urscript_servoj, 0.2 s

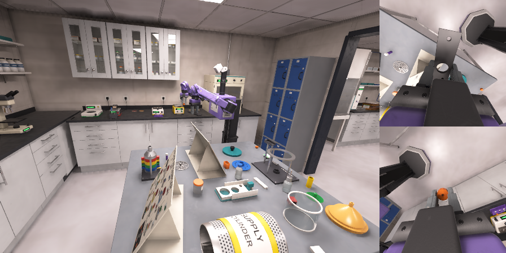R joints 102 46 103 107 -22 -138 48, 446 -161 312, 0 0 -100, 94 -35 0, 26. L joints 104 66 101 107 -21 -143 31, 450 300 313, 0 0 -100, -94 -34 0, 41. Torso joints 822. Base. Camera 857 1648 646, -25 -92 -32, -97 25 4
servoj([1.7747, 0.8005, 1.8061, 1.8726, -0.3892, -2.4170, 0.8349]) # right
rq_move(183) # right
servoj([1.8114, 1.1473, 1.7615, 1.8750, -0.3594, -2.4984, 0.5414]) # left
rq_move(143) # left
set_torso([0.822])
set_base([0.000, 0.000, 0.0000])

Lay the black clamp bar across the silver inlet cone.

servoj([1.7740, 0.8005, 1.8061, 1.8706, -0.3890, -2.4175, 0.8334]) # right
rq_move(207) # right
servoj([1.8120, 1.1446, 1.7604, 1.8725, -0.3584, -2.4994, 0.5427]) # left
rq_move(164) # left
set_base([0.059, 0.001, 0.0160])
